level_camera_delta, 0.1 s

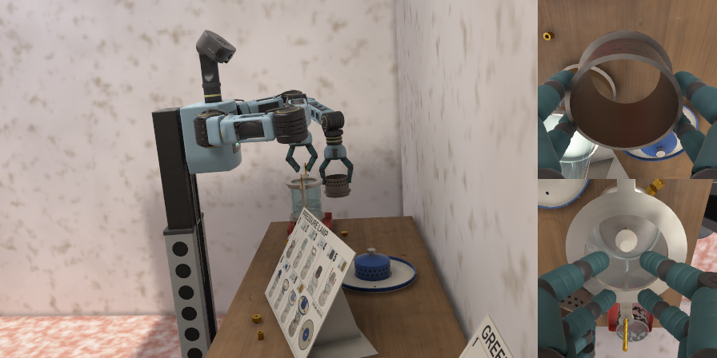R 87 329 1646, 1 100 0, -99 0 12, 23, tips 18 -22 129, 19 17 129, -19 17 129, -19 -18 129. L 219 410 1766, 1 100 0, 99 -1 -13, 76, tips 19 43 131, 19 -49 131, -19 -48 131, -19 44 131. Base. Camera 1414, -2 21 98, 100 9 0

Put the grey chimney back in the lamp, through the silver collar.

R490475471500500500516t500494502i500510502m500511502r500490502 L500428501500500501485t500487499i500522500m500521500r500479499 B500500500
